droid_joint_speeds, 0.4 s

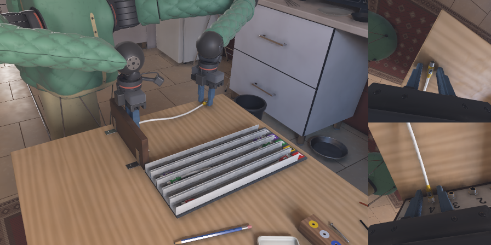R joints 116 41 -115 122 -77 75 -2, 632 -117 43, 0 0 -100, 98 -22 0, 32. L joints 102 51 -102 122 95 -84 -16, 650 188 16, 0 0 -100, 100 7 0, 32. Torso joints 453. Camera 1295 -545 565, -60 58 -55, 69 73 2

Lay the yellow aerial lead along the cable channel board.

[0.00, 0.00, 0.00, 0.00, 0.00, 0.00, 0.00, 1.00, 0.00, 0.00, 0.00, 0.00, 0.00, 0.00, 0.00, 1.00, 0.000]
